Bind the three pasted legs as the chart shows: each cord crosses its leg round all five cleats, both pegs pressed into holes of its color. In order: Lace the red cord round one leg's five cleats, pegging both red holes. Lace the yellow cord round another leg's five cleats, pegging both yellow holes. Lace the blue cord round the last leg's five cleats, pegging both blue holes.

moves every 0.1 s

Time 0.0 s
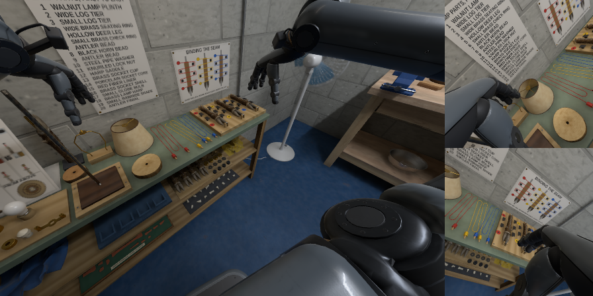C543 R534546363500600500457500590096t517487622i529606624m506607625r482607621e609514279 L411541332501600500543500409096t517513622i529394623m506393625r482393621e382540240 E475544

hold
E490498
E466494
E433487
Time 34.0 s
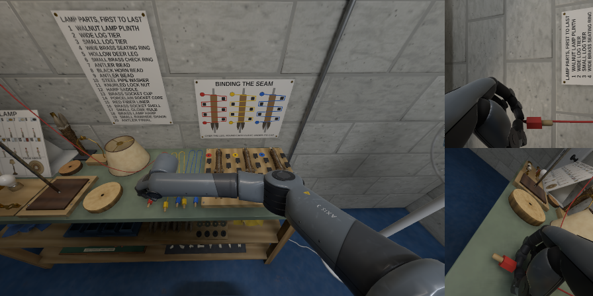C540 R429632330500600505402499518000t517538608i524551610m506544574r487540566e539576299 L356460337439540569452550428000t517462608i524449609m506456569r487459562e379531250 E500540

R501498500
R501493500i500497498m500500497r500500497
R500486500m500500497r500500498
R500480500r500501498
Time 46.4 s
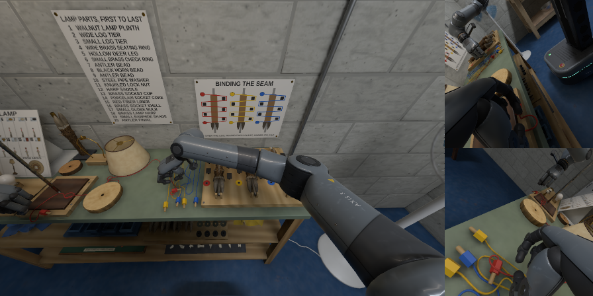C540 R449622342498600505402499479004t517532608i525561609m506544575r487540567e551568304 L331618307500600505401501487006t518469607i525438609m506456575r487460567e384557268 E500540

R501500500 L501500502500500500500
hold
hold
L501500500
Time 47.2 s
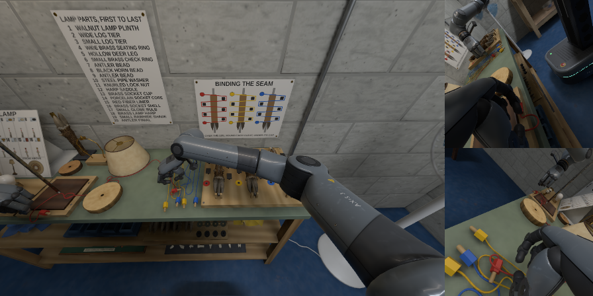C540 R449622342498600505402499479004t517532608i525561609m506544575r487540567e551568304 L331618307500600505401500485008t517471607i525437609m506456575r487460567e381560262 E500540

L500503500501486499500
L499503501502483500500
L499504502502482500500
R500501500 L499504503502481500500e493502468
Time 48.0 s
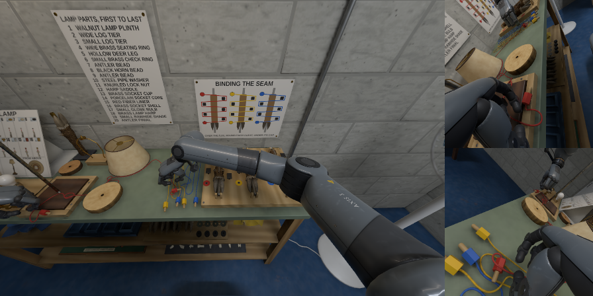C540 R450624342498600505402499479004t517532608i525561609m506544575r487540567e551569304 L330622309497600507419502441009t517471607i526436609m506456575r487460567e376566237 E500540

R501513498 L500509501501492500500
R500511499 L500510500
R501509500 L499510500
R500507500 L500510500
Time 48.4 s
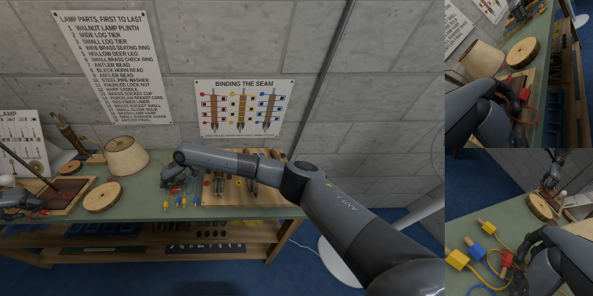C540 R450630341498600505402499480004t517532608i525561609m506544575r487540567e551572303 L330626310496600507426502433009t517471607i526436609m506456575r487460567e376568235 E500540

R500505500 L500507500
R500504500 L500506499
hold
Li500499501
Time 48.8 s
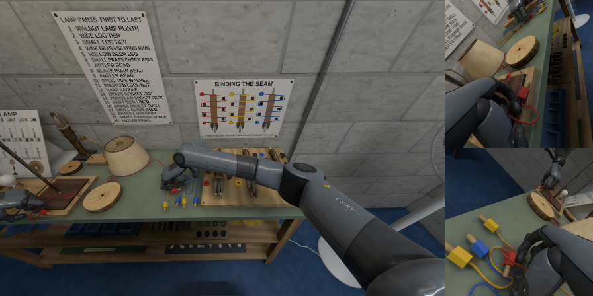C539 R450632341498600505402499479003t517532608i525561609m506544575r487540567e550573303 L329627310496600508426503433008t517471607i525437608m506456575r487460567e376569236 E500540

R500501500 L500506500
hold
Rt500499499
Li500498502
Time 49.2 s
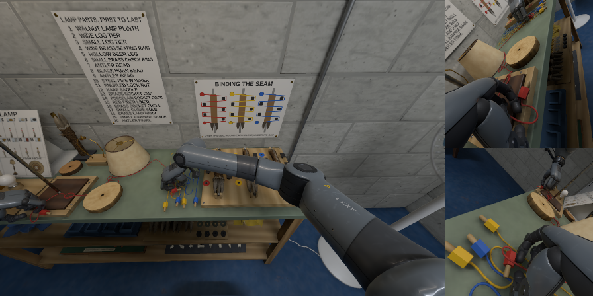C539 R450632341498600505402499479003t517532608i525561609m506544575r487540567e550573303 L329627310497600508426503433008t517471607i525437608m506456575r487460567e376569236 E500540

Rt500505500i499495500 L500504500499498501500t500505500i501493502
Rt500504500 L500502500500495500500i501492502
Rt500504501i499495500 L500498500502491499500i501491502
Rt500503500i499495500 L500493501503486498500
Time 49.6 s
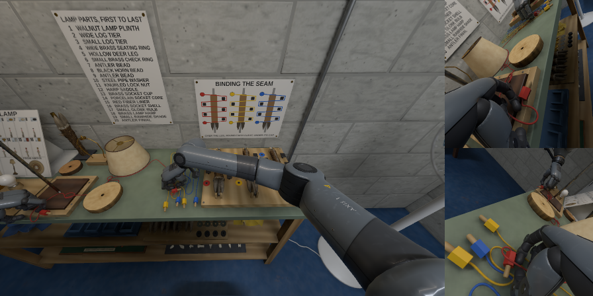C540 R450632341498600505402499479000t517536607i525556609m506544575r487540567e551573303 L330627310497600510431505428016t517476607i526431609m506456575r487460567e376569232 E500540

Ri499495500 L500488500503483497500i500496501
Rt500503500i500495499 L501485500504483496500i500499500
R500500500t500503500i500495499 L502488499504483496500i500503499e501495473
R499500500t500504500i500495498 L504491498504483496500e503495470
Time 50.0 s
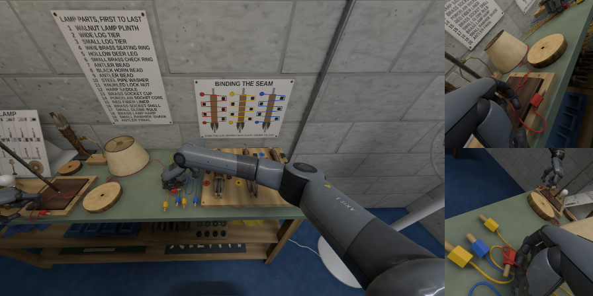C540 R450632341498600505402499479000t517538608i524551609m506544575r487540567e551573303 L330621310499599514452512413018t517476607i526428610m506456575r487460567e376568221 E500540

Rt500504500 L506492499505483497500i500503499
Rt500501499i500498498m500500499r500500499 L509494499505483497500
R500499500t501502498i500497498m500500497r500500497 L512496500504483496500
R500498500 L514498500504482496500
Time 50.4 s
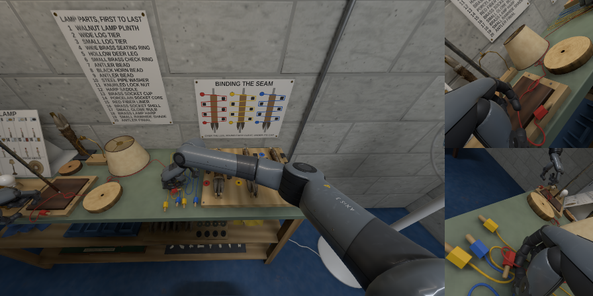C540 R450632341498600505402499479000t517539607i524550609m506544574r487540566e550572303 L333618310500598520477519405016t517477607i526431609m506456575r487460567e378567208 E500540

R500495500m500500497r500500497 L514498500505482496500e507493473
R501491500m500500497r500500498 L514498500505483496500e506490477
R500486498500501500500m500500497r500501498 L513499500504485497500
R499481496500503500500 L510500500503489497500
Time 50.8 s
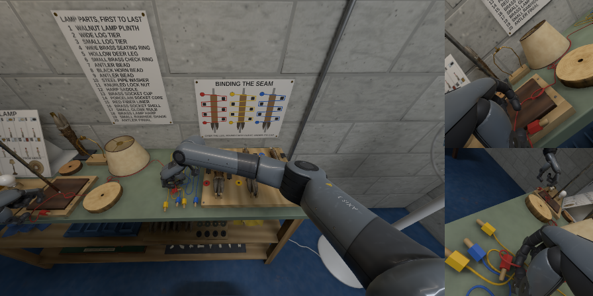C540 R450629341498600505402499480000t517538607i524550609m506544571r487540563e551571303 L338618310499597525500525403016t517477607i526431609m506456575r487460567e381563198 E500540

R498477495500505500500 L507501501502493498500e503500493
R498476494500506500500r500500499
R498476494500506500500 L501500500501499500500
R499475497500506500500
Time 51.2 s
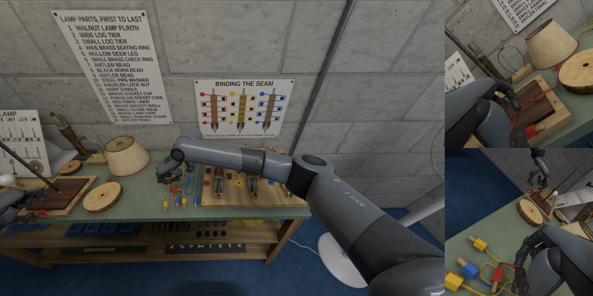C540 R449619339498600505401499487000t517538607i524550609m506544569r487541562e555567305 L340618310499596528509528404016t517477607i526431609m506456575r487460567e382563196 E500540

R499475498500505500500
R500475498500505500500e506486503
R499476497500505500500
R497476495500506500500
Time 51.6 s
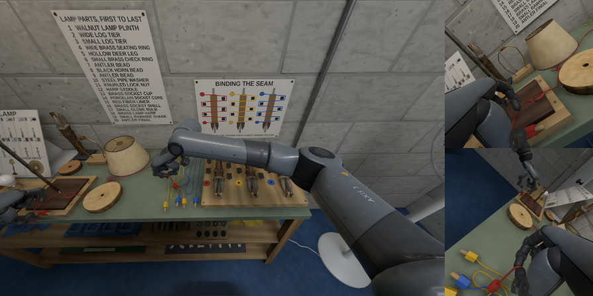C540 R449607337499600505400499496000t517538607i524550609m506544569r487541561e557562306 L340618310499596528509528405016t517477607i526431609m506456575r487460567e382563196 E500540

R493480491500506500500 L500500499
R488488487500506500500
R485495483500506500500
R484498482500506500500
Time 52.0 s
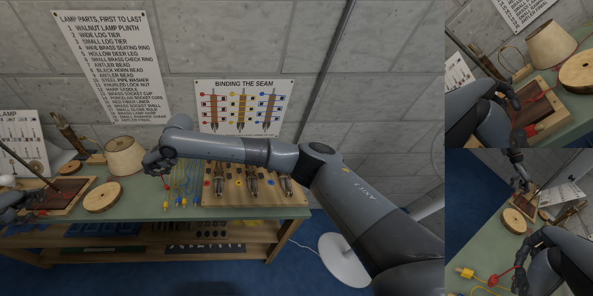C540 R445601333499600505400499504000t517538607i524550609m506544569r487541561e555559307 L340618310499596528509528405016t517477607i526431609m506456575r487460567e382563196 E500540

R483499481500505500500
R483500481501505500500
R483501481501505500500
R483500482500506501500
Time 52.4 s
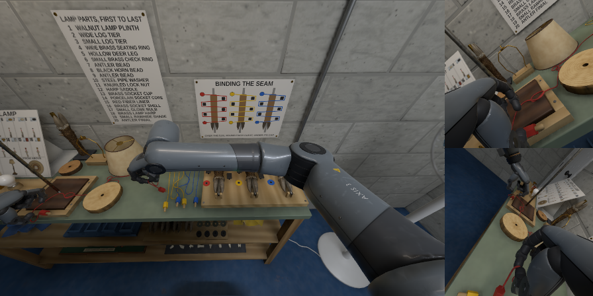C540 R438601325500600506401499512000t517538607i524550609m506544569r487541561e550559306 L340618310499596528509528405016t517477607i526431609m506456575r487460567e382563195 E500540

R485500484500505501500
R489500487500504500500
R493500492
R497500496
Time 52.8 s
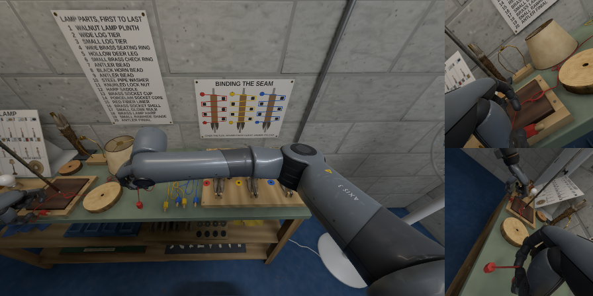C540 R432601318500600505402499519000t517538607i524550609m506544569r487541561e546560306 L340618310499596528509528405016t517477607i526431609m506456575r487460567e382563196 E500540

hold
hold
hold
hold
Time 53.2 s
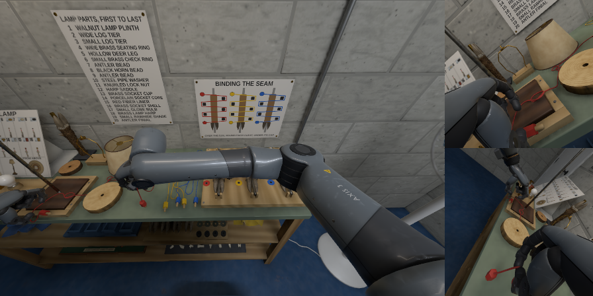C540 R432601318500600505402499519000t517538607i524550609m506544569r487541561e546560306 L340618310499596528509528405016t517477607i526431609m506456575r487460567e382563195 E500540

hold
hold
hold
hold
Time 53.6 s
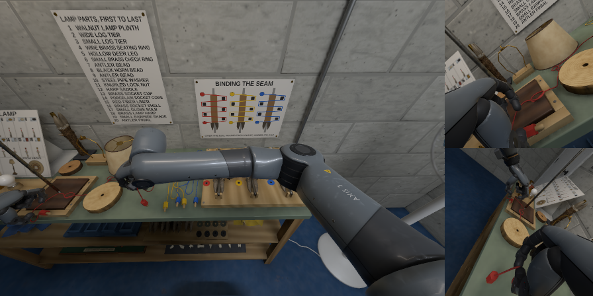C540 R432601318500600505402499519000t517538607i524550609m506544569r487541561e546560306 L340618310499596528509528405016t517477607i526431609m506456575r487460567e382563195 E500540

hold
hold
hold
hold
